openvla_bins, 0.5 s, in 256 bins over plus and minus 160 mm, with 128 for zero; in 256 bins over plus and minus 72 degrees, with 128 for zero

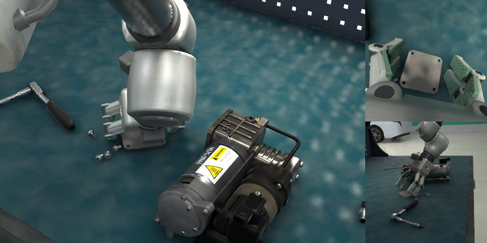R -68 -2 909, -18 15 97, 97 -11 19, 86. Camera 576, 3 -80 -61

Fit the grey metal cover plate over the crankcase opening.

128 127 128 128 128 128 144
